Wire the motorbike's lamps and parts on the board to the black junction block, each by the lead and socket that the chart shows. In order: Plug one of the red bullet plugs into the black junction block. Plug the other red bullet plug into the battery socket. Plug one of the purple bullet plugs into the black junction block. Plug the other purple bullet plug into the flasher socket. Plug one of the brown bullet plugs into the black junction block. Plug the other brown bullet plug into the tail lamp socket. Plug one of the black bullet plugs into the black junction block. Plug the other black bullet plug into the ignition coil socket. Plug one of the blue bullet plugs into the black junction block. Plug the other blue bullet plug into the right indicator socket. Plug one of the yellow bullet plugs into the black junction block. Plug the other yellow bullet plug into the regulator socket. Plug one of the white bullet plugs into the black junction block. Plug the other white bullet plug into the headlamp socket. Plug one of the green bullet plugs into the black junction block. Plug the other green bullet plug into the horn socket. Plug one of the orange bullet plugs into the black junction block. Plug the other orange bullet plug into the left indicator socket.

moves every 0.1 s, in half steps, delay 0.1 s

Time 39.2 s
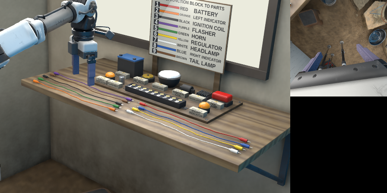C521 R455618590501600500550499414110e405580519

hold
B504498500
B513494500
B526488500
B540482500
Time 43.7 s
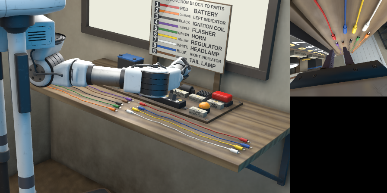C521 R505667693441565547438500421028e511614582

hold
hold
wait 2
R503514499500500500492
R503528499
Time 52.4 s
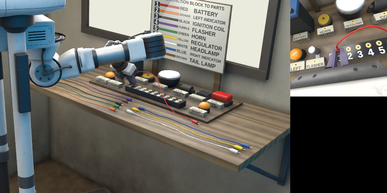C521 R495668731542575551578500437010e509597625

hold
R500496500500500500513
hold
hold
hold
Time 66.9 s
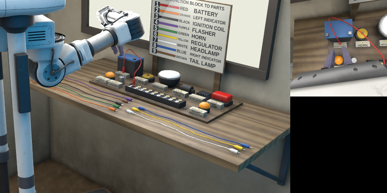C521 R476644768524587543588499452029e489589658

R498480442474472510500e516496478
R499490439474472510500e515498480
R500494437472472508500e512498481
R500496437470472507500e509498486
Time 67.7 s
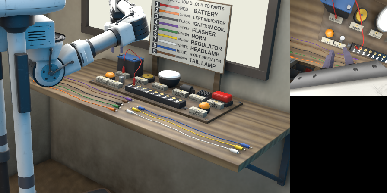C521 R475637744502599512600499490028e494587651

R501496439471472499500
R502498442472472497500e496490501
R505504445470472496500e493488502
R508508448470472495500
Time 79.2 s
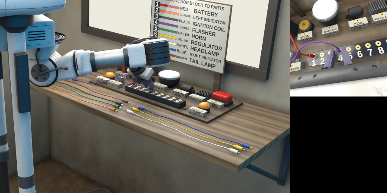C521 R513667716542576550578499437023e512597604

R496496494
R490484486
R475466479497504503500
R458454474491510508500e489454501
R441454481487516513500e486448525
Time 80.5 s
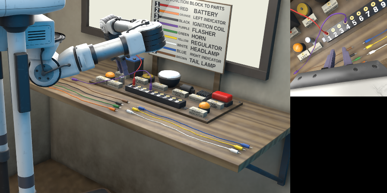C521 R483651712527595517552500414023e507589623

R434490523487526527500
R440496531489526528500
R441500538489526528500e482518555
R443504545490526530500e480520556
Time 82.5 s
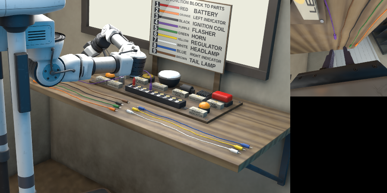C521 R429660759437573527461501408029e493624658

R475550517510516516500
R487532508505510510500
R493516502
R499504502
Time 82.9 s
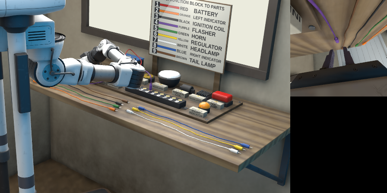C521 R424670763433564539450500413029e492635656

hold
hold
R500510500502500501491
R500522500
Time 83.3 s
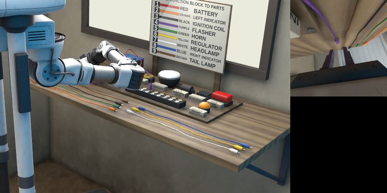C521 R424671764433563539450500413029e492635656

R502528501
R502526501
R500524500
R500520500
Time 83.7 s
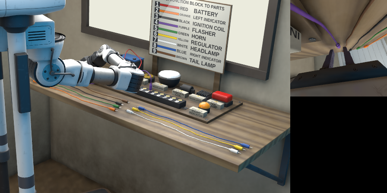C521 R424675764433563539450501414029e491639656

R500512500
hold
R500502500
R500502500498500499480
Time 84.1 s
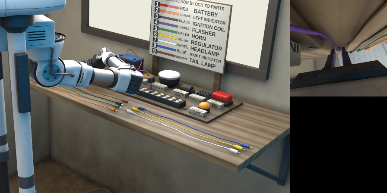C521 R424678764433563540450501413020e491640655

hold
hold
hold
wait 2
R504486499499496496500
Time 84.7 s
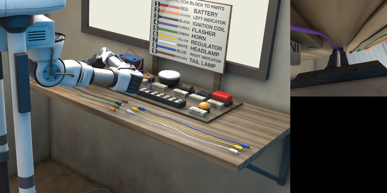C521 R424678764433563539450500413010e491640656

R507468498497492491500e502462513
R513442498494486485500e500434525
R516428497490480480500
R521426494488476477500
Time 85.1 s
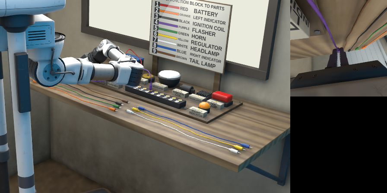C521 R426671763436569533456501410010e491633658

R525436489490474474500
R528448484490474472500
R529454482491472470500
R529456482493472470500
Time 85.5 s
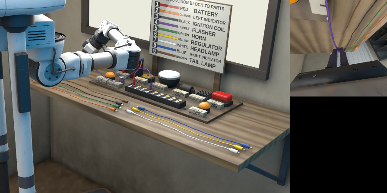C521 R431658761446582516473501404010e488619665

R528458484495472471500
R528458484495474469500
R527460481497472470500e479440514
R529462482500472468500
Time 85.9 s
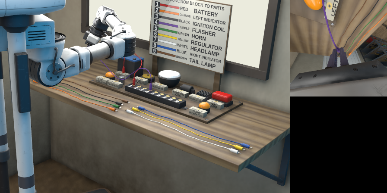C521 R437650757462593504492501400010e483607669

R529464482500472468500
R529470482502474469500
R531474483504474470500
R531480483504474470500
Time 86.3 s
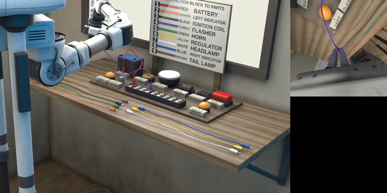C521 R443643754483599499512501401010e480597670

R530484485505472470500
R532490485507472471500
R535496484507474471500e511470478
R535502484509474471500e515470473
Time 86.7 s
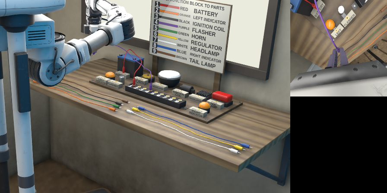C521 R449640750504600502531501405010e481591667

R537506485511472472500
R537512485513472473500
R538516485515474473500
R538520485517474474500
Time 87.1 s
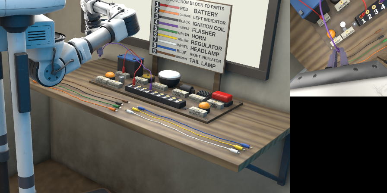C521 R457642747522597513549500413010e485586662

R539522483517474474500e536504459
R539522483516472476500e541520457
R541524484518474476500
R541524484522474478500
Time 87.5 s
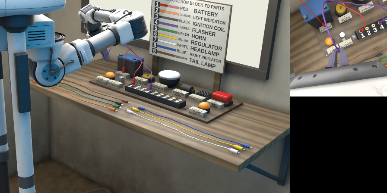C521 R465646744535589529565500424010e492587653

R541528484521474480500
R536548493518478485500
R529568501512486489500e521534481
R519568506e511532497
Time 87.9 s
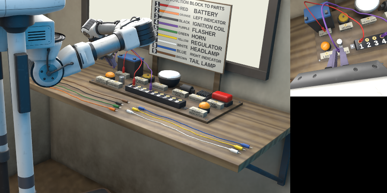C521 R472654742540579547576500435010e500590643

R511550506e505524504
R505526504500500500500
hold
hold
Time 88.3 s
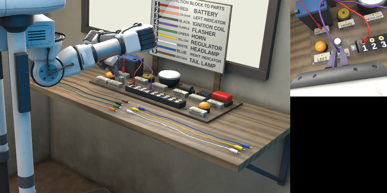C521 R474662743540577549577500436010e501595643

R500500500
R500502500
R500506500
R500508500503498499500
R500510500
R500512500503500499500
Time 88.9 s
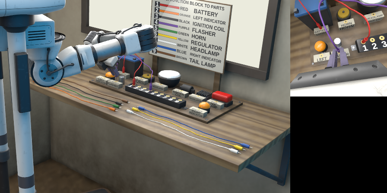C521 R474663743540577549577500437010e501596643

R498512499
R498512499
R500512500
R500512500
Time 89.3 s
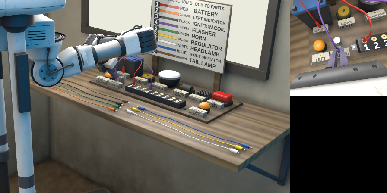C521 R474666743541576550577500437010e502598644

R500514500
R500518500
R500520500
R500520500
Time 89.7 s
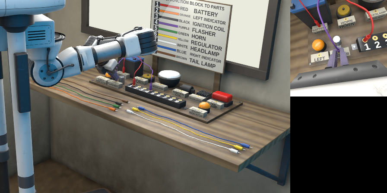C521 R474667743541576550577500437010e502599644

R502524501497500501500e499504504
R502526501
hold
hold
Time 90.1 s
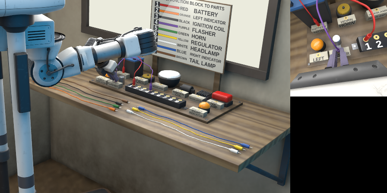C521 R474669743541575551578500437010e502599644

R500514500
R500508500
R500504500
R500498500
hold
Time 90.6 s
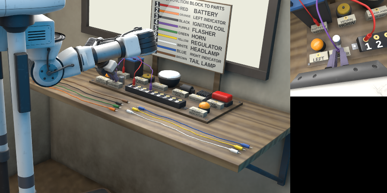C521 R474669743541576550577500437010e502599644

hold
R500498500500500500513
hold
hold
hold
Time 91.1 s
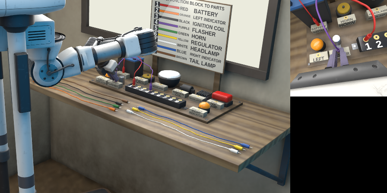C521 R474669743541577550577500437010e502599644

hold
R500500500
R497496497
R492484491499498502500
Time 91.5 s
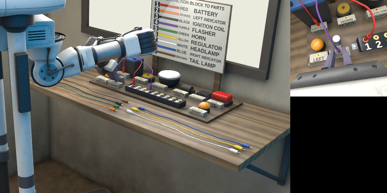C521 R474669743541576550577500437023e502599644

R485472481497496503500
R481458467492490506500e504464474
R479454460487484508500
R486462460479478512500
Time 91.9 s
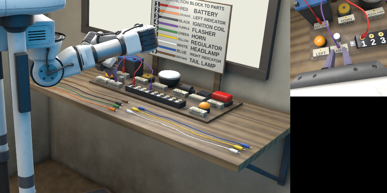C521 R471662738536579549580500441023e502595641

R493474464476474515500
R498480468474472515500
R498480468475472513500
R498478468475472513500e506490477
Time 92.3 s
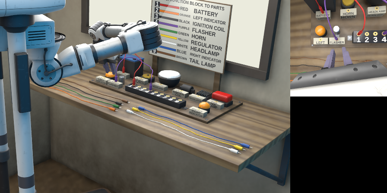C521 R469657730520589540590499456023e505591633

R497478470474472510500e502490486
R497478470474472510500e500492494
R497480470472472508500
R500482468473472506500
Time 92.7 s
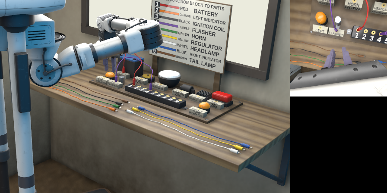C521 R469652724507596526597500475023e506589629

R502486469472472503505
R505490470472472503500
R509492473472472503500
R511498474470474501500
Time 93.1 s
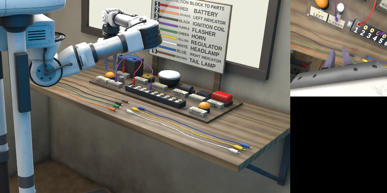C521 R470649718500600507600500495023e505589631

R514502475471474499500
R518506476472472497500e487496527
R521510480472472495500e487496527
R523514480473472493500e486498529
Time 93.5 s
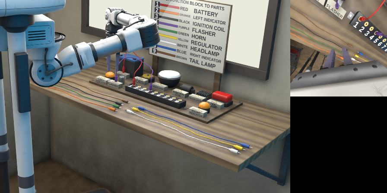C521 R473650713502599487599500514028e503589636

R525516481473472493500e486500529
R528516480473472491500
R527516481473474491500
R525516481474474489500
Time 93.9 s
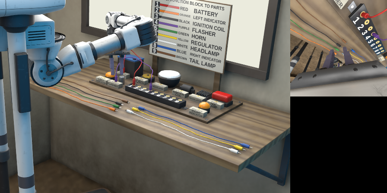C521 R478653709511595470594500533028e500589641

R525516481475472488500
R525516483475472486500e483496528
R525518483475472486500e476480528
R523520482476472484500e474476529
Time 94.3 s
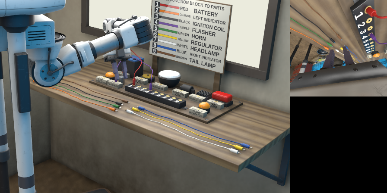C521 R483656705525586456586500551028e498589647

R520524483476472482500e476488528
R517534487478472482500e482506530
R512542489480472483500
R507546492483474482500
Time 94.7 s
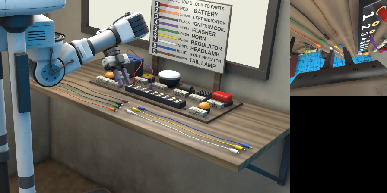C521 R487662702544574450575500567028e493587653

R502544492485478482500
R502534494487484487500
R501522496492490491500
hold
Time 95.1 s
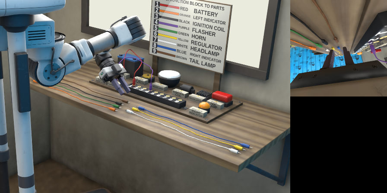C521 R488670700558564450565501576028e490592658

R500504500
hold
hold
R500510500500500500492e495494503
R498520499e488494511
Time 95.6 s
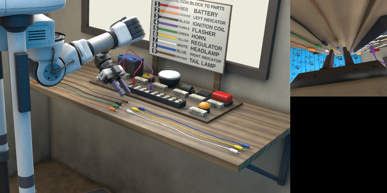C521 R488671700560563450564500577028e490593659

R497528501e487498513
R499526502e491500510
R502524501e496504505
R500518500
